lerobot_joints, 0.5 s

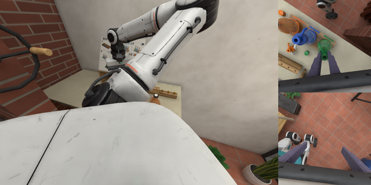R joints 18 109 14 128 -55 102 -138, 264 -353 298, 0 0 -100, 0 -100 0, 128. L joints 126 18 78 120 60 73 -37, 77 566 214, 0 1 -100, -98 -18 0, 21. Torso joints 311. Base. Head 79 38. Camera 86 83 532, 15 77 -62, 98 -19 0
{"right_j1.pos": 17.9, "right_j2.pos": 108.9, "right_j3.pos": 14.1, "right_j4.pos": 128.4, "right_j5.pos": -54.8, "right_j6.pos": 102.3, "right_j7.pos": -138.4, "right_grip.pos": 100, "left_j1.pos": 126.3, "left_j2.pos": 18.1, "left_j3.pos": 77.9, "left_j4.pos": 120.1, "left_j5.pos": 59.9, "left_j6.pos": 72.7, "left_j7.pos": -37.2, "left_grip.pos": 17, "t1.pos": 310.9, "forward.pos": 0.0, "left.pos": 0.0, "turn_left.pos": 0.0, "pan.pos": 79.1, "tilt.pos": 38.3}

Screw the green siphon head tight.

{"right_j1.pos": 17.0, "right_j2.pos": 109.9, "right_j3.pos": 14.8, "right_j4.pos": 128.3, "right_j5.pos": -54.3, "right_j6.pos": 101.7, "right_j7.pos": -138.4, "right_grip.pos": 100, "left_j1.pos": 129.4, "left_j2.pos": 17.2, "left_j3.pos": 81.6, "left_j4.pos": 121.5, "left_j5.pos": 58.9, "left_j6.pos": 67.6, "left_j7.pos": -55.0, "left_grip.pos": 8, "t1.pos": 310.2, "forward.pos": -0.1, "left.pos": 0.0, "turn_left.pos": 0.0, "pan.pos": 79.1, "tilt.pos": 38.3}
